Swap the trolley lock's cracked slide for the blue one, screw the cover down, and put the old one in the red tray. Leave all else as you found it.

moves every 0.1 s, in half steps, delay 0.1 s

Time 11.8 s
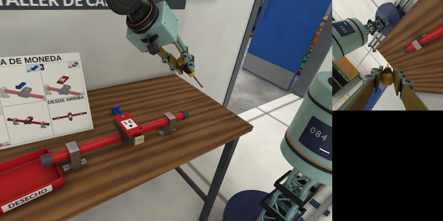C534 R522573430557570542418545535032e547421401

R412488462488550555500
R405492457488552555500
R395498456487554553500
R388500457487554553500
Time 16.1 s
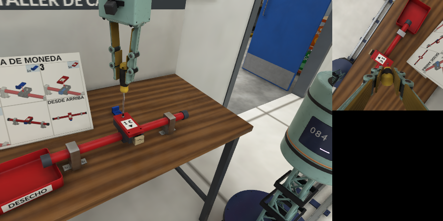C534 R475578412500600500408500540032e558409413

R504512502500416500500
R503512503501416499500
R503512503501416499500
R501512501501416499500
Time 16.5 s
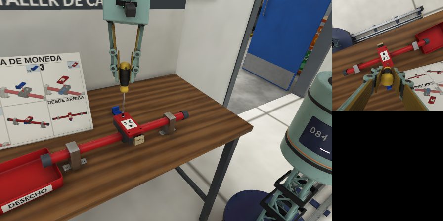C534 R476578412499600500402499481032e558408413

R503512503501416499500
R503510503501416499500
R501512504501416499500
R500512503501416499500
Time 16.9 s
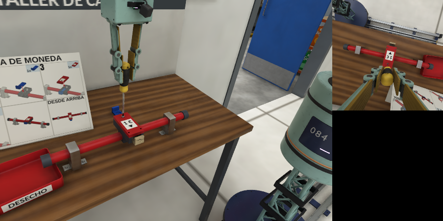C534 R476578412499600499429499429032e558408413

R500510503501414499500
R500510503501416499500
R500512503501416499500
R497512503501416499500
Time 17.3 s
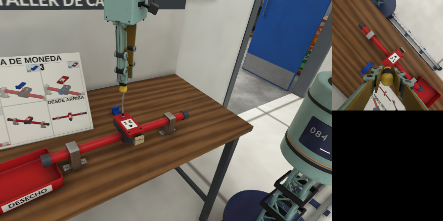C534 R476578413500600499482499402032e558408413

R499510501501416501500
R500510503501416501500
R499512501501416501500
R499512501500416500500
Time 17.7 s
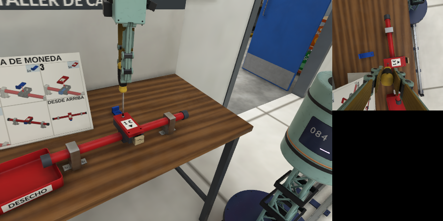C534 R476578413500600499541499409032e558409414

R497510500500416500500
R499510501501416501500
R497510500501414501500
R497510500501412501500
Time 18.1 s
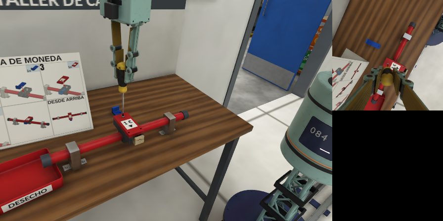C534 R475578413500600499585500448032e558409414

R497510500501412501500
R499510499501412501500
R499510499501412501500
R497510497501412501500
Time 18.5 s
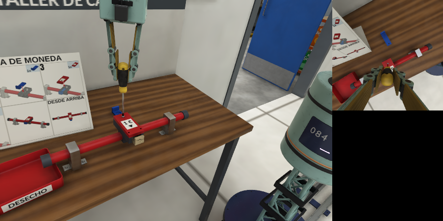C534 R475578413500600499600500508032e557409414

R499510499501412501500
R500510497501410501500
R500510497500412500500
R500512497500412500500
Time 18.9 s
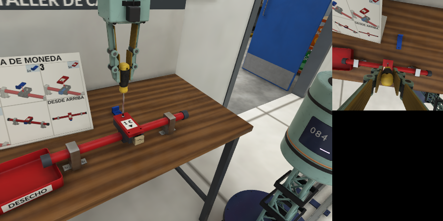C534 R474578412500600500576500565032e557409413

R500510497500412500500
R502510496500414500500
R500510497500442500500
hold
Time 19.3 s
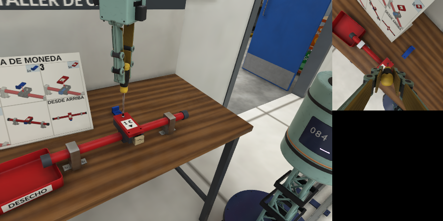C534 R474578412500600500525500597032e557409413

hold
hold
R503498500
R503488500499504501500
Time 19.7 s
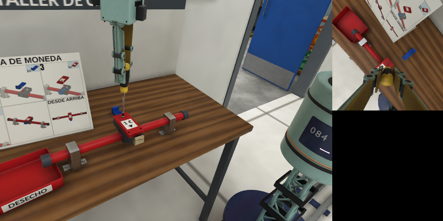C534 R474578412500600500521500598032e557409413

R501486501500534500500
R500490503500566500500
R497500503500584500500
R499500501500586500500
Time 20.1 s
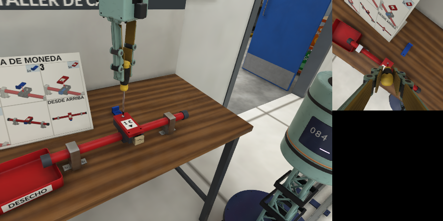C534 R474576412500600500551500586032e559408413

R501498501500584500500
R501500501500584500500
R501500501500584500500
R501498501499584499500
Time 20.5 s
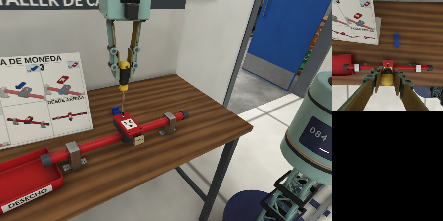C534 R475576413499600500591500541032e559408413

R501500501499586499500
R501500501500586500500
R501500501500584500500
R501498501500586500500
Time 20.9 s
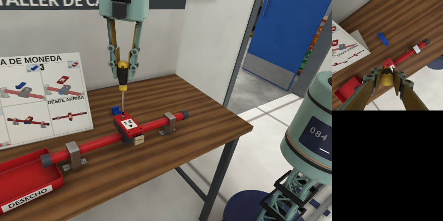C534 R475576413500600500598500480032e559408413

R501500501500586500500
R503500500500586500500
R503500500500584500500
R503498500499586499500
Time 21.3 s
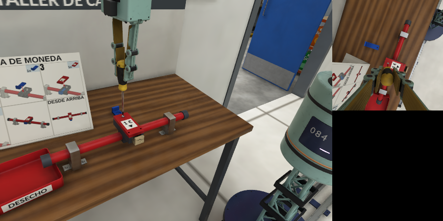C534 R475576413499600500568500427032e559408413

R501500499499586499500
R501500499499586499500
R503500497501586499500
R501500499500586500500
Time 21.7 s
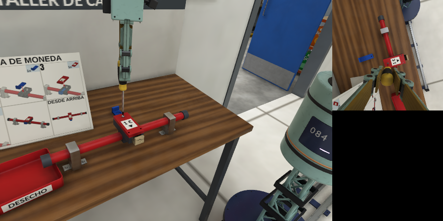C534 R476576413500600499513499401032e559408413

R501500499500586500500
R501500499500584500500
R503498497500586500500
R500498497500586500500
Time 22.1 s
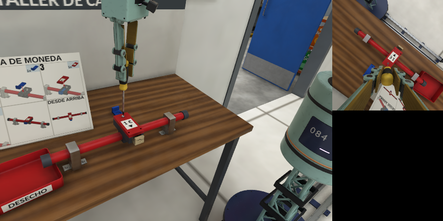C534 R476576413500600500453500412032e559407413

R500500497500586500500
R499500499499586499500
R500500497500586500500
R499498499500586500500
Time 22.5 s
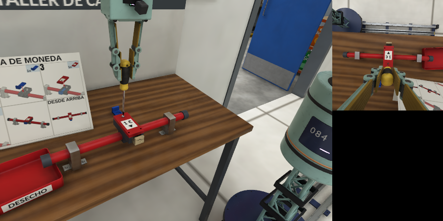C534 R476576412500600500410500456032e559407413

R499500499500584500500
R499500499500586500500
R499500499500586500500
R499498499500566500500
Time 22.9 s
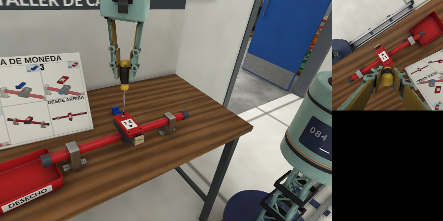C534 R476576412500600500401500517032e559408413

R499500499500532500500
hold
R500500500500502500500
hold
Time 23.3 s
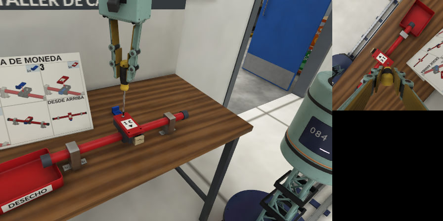C534 R475576412500600500408500538032e559408412

hold
R500502500
R499504501
R497510500
R499512501500496500500
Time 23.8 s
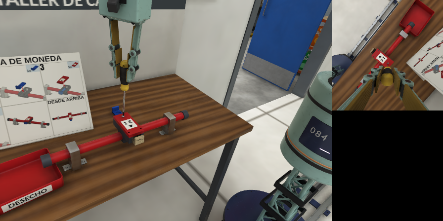C534 R475576412500600500408500539032e559408413

R500510500500466500500
R503506500500434500500
R503506500500416500500
R503506503500414500500
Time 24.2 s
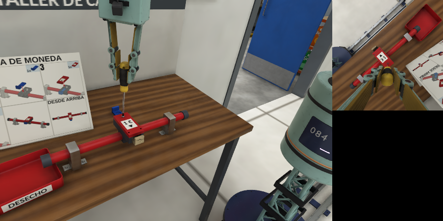C534 R475578412500600500401500517032e558409413

R503506503500414500500
R503506503500414500500
R501506501503412500500
R500506503503414500500
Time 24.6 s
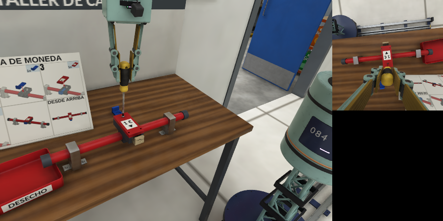C534 R476577412500600499410499456032e558408413

R500506503501414499500
R500506503500414500500
R500506503500412500500
R500506503503412500500
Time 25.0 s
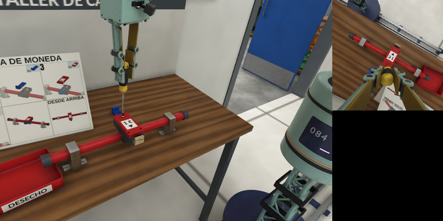C534 R476577413500600499452499412032e558408413

R498506504503412500500
R498506504503414500500
R498506504501414501500
R499506501501414501500
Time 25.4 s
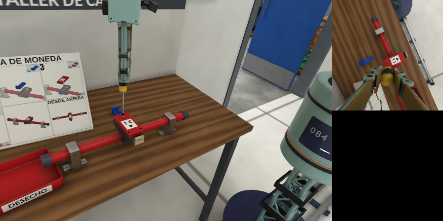C534 R475577413500600499513499401032e558409414

R499506501503414500500
R497506500503412500500
R497506503501412501500
R497506503501412501500
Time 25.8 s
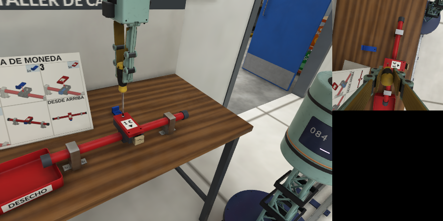C534 R475577413500600499568499427032e558409414

R497506500501414501500
R497506500501414501500
R497506500501414501500
R497506500501414501500
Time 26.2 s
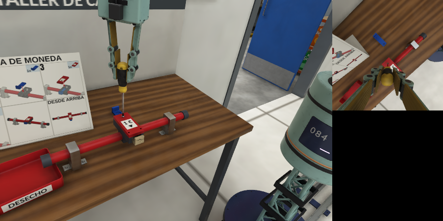C534 R475577413501600499598499480032e557409414

R499506499501412501500
R499506499501412501500
R499506499501412501500
R499506499501414501500
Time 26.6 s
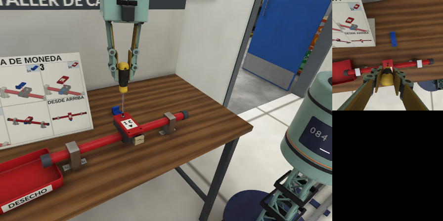C534 R474577413500600499591500541032e557409413

R499506499501414501500
R499506499501414501500
R500506497501414501500
R500500497500432500500
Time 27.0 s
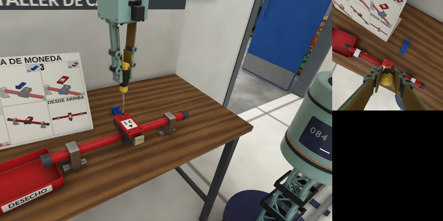C534 R474577412500600500550500587032e557409413

R500492500500464500500
R499486501500508500500
R499486501500550500500
R499494501500576500500
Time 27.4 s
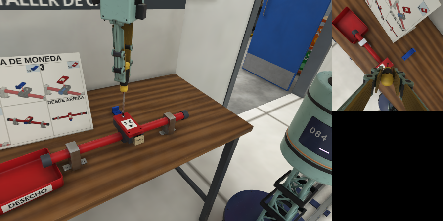C534 R474576412500600500525500597032e558409413

R499502501500586500500
R500500503500586500500
R501500501500584500500
R503500503500584500500
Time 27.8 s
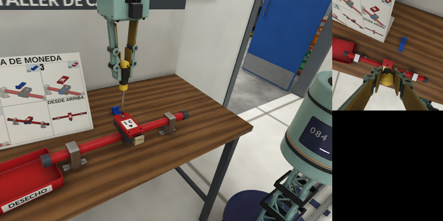C534 R474576413500600500575500567032e558408413

R503500503500586500500
R501498501500586500500
R501498501500586500500
R501500501501584499500
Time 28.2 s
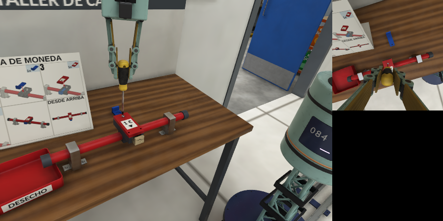C534 R474576413500600500599500511032e559408413

R501500501500584500500
R501500501500586500500
R503498500500586500500
R503498500499586499500
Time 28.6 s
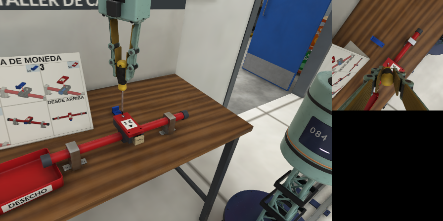C534 R475576413500600500587500451032e559408413

R503500500499586499500
R503500500500586500500
R503500497500586500500
R503500497500584500500
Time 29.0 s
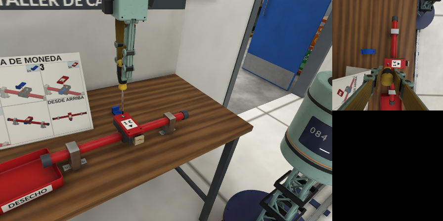C534 R475576414500600500542500409032e559408414

R501500499500584500500
R501500499500586500500
R503498497500586500500
R502500496500586500500
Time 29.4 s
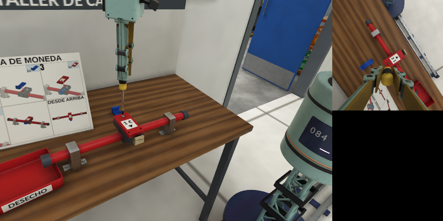C534 R476576413500600500482500402032e559407413

R500500497499586499500
R499500499499586499500
R499500499499586499500
R500498497500586500500
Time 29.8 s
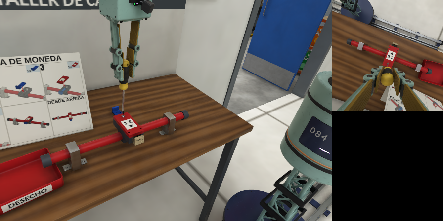C534 R476576413500600500428500431032e559408413

R500500497501586501500
R499500499501586501500
R499500499500584500500
R499498499500584500500
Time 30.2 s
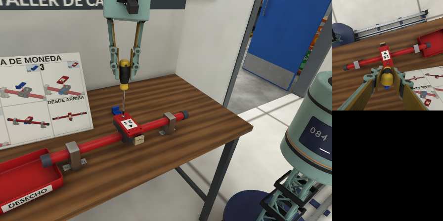C534 R476576412500600500401500486032e559407413

R499500499500580500500
R499500499500552500500
hold
hold
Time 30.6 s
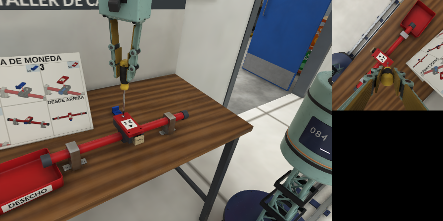C534 R475576412500600500407500538032e559408412

R500498500500500500500
hold
hold
R499502499
R497504497
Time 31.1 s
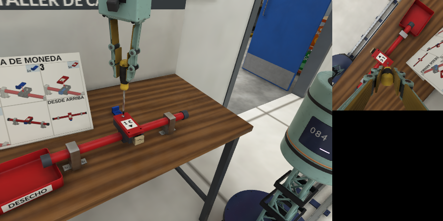C534 R475576412500600500408500539032e559408412

R499510496500502500500
R500512497500496500500
R501510501500466500500
R503506503500434500500
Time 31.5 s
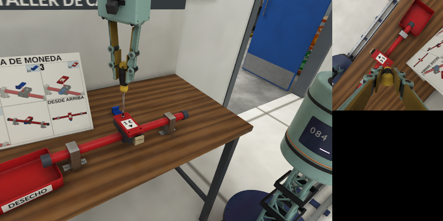C534 R475577411500600500408500538032e558409412

R504506502500418500500
R504506502500414500500
R501506501500412500500
R503506503500412500500
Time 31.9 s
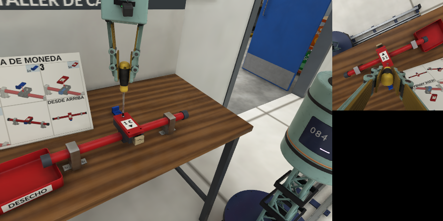C534 R476577411500600500401499486032e558408412

R503506503500414500500
R503506503501414501500
R500506503503414500500
R500506503501412499500
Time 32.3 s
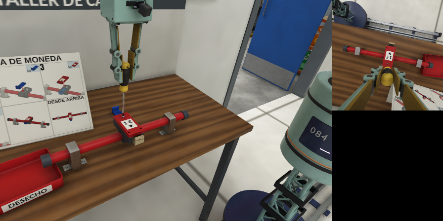C534 R476577412499600499428499431032e559408413

R500506503500412500500
R501506504500412500500
R500506503501414501500
R497506503503414500500
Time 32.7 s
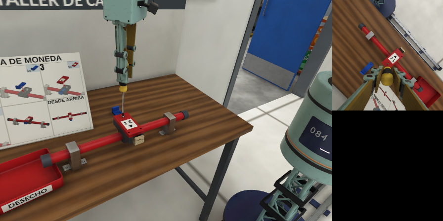C534 R476577413500600499482499402032e558408413

R497506503501412501500
R497506503500412500500
R499506501501414501500
R499506501501414501500
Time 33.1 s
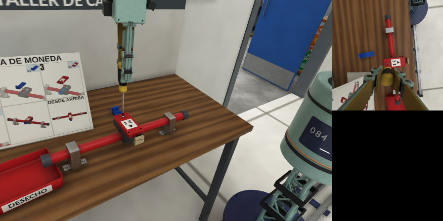C534 R475577413500600499543499409032e558409414

R499506501501412501500
R497506503500412500500
R496506501501414501500
R497506500501414501500
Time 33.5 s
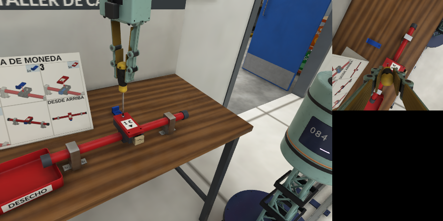C534 R475577413500600499587499451032e558409414

R497506500501414501500
R497506500501412501500
R497506500501412501500
R499506499501414501500
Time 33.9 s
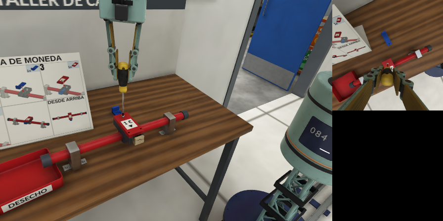C534 R474577413501600499599499511032e557409414

R496506498501414501500
R499506499500414503500
R497506497500412503500
R497506497500412503500
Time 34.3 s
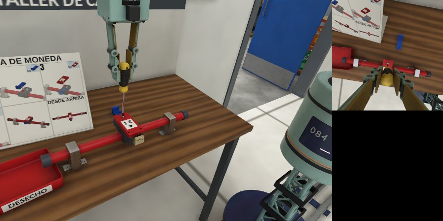C534 R474577413501600500574500567032e557409413

R497506497501412501500
R500500497501432501500
R501492499500466503500
R500486500499508501500
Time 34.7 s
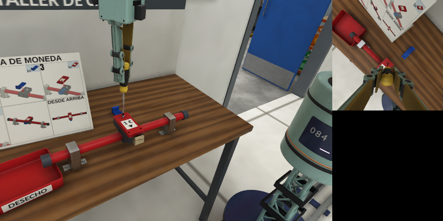C534 R474577412500600500525500597032e557409413

R499486501500550500500
R498494504499578499500
R500502503500586500500
R500500503500584500500
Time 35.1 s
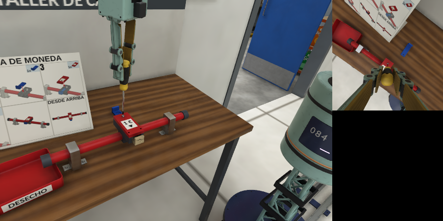C534 R474575412500600500551500586032e559408413

R501500501500584500500
R501498501500584500500
R503500503500584500500
R503498503500584500500
